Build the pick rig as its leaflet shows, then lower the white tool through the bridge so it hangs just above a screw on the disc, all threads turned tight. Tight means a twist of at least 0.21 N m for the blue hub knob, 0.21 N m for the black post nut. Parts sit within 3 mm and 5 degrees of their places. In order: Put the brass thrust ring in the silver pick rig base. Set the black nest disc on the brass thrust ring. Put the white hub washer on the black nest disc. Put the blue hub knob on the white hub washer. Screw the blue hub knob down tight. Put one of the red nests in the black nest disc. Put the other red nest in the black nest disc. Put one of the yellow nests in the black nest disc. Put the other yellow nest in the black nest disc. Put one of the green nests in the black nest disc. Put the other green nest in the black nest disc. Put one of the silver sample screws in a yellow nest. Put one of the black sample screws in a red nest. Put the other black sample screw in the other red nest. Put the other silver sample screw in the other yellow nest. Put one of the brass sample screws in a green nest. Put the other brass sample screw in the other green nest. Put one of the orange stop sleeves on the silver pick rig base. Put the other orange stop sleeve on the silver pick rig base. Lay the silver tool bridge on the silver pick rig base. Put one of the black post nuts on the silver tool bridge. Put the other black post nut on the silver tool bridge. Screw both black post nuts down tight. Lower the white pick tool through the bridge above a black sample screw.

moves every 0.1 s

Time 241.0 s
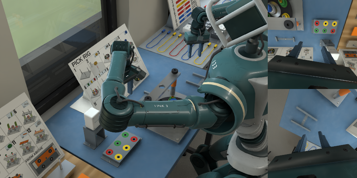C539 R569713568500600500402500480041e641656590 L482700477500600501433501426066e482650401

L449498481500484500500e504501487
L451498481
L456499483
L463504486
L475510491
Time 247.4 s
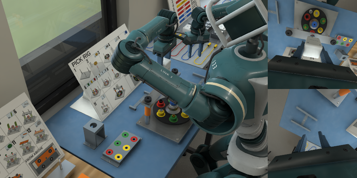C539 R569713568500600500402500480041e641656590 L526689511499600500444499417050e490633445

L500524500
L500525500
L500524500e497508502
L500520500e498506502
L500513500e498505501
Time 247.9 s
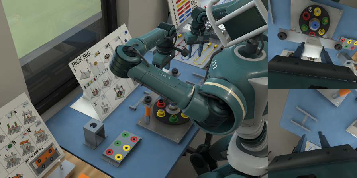C539 R569713568500600500402500480041e641656590 L526702511500600500444499417050e488638447

L500506500e499503501
Le499500499
hold
hold
L500501500500500500512
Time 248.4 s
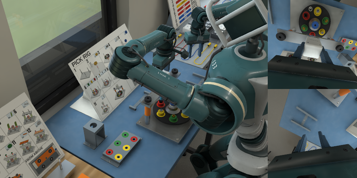C539 R569713568500600500402500480041e641656590 L526704511500600500444500417050e487639447

hold
hold
hold
L500499500
L500494500
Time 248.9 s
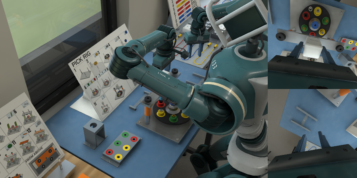C539 R569713568500600500402500480041e641656590 L526704511500600500444500417062e487639447

L500488500
L500481500
L500476499
L496472493
L492473485
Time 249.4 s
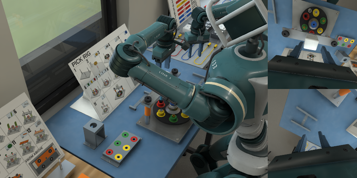C539 R569713568500600500402500480041e641656590 L525692509500600500444500417062e488635444

L486483474e496493470
L480495466
L477506460
L475511456
L475512455
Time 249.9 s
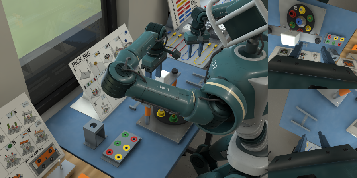C539 R569713568500600500402500480041e641656590 L513692489500600500444500417062e484637422

L475512454e499515446
L475512455e503517446
L475512456e507519448
L474513455e511522448
L474512456e515522450
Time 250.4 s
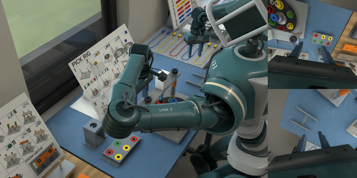C539 R569713568500600500402500480041e641656590 L499699466500600501444500417062e486647393

L475512456e519522453
L477511459e520522459
L483509469e517515470
L488507479
L494503490
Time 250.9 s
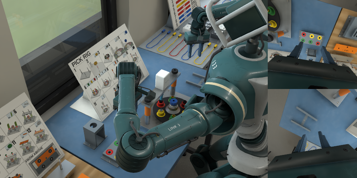C539 R569713568500600500402500480041e641656590 L489703450499600501444500417062e495657374

L498501497
hold
hold
hold
hold
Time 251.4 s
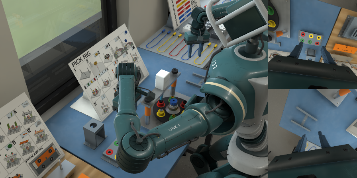C539 R569713568500600500402500480041e641656590 L489704449499600500444500417062e495657374

hold
hold
hold
hold
hold
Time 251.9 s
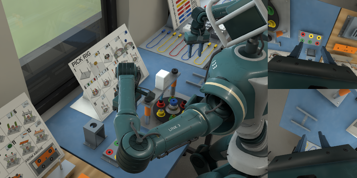C539 R569713568500600500402500480041e641656590 L489704449499600500444500417062e495657374

done
